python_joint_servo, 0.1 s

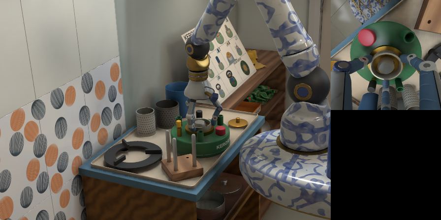R joints 0 20 -12 126 7 34 -44, 417 -66 886, 1 0 -100, 89 46 0, 69, tips 0 -41 146, 37 22 146, -37 21 146. Torso joints 520. Base. Camera -292 1380 1610, 46 -80 -39, -88 -48 -6
arm.servo_j([-0.004, 0.356, -0.207, 2.196, 0.123, 0.593, -0.765])
arm.gripper.move(0.069)
arm.move_thumb(0.000, -0.041, 0.146)
arm.move_index(0.037, 0.022, 0.146)
arm.move_middle(-0.037, 0.021, 0.146)
torso.move(0.520)
base.move(0.000, 0.000, 0.000)

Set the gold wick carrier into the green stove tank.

arm.servo_j([-0.004, 0.358, -0.206, 2.197, 0.124, 0.591, -0.765])
arm.gripper.move(0.070)
arm.move_thumb(0.000, -0.043, 0.146)
arm.move_index(0.038, 0.022, 0.146)
arm.move_middle(-0.038, 0.022, 0.146)
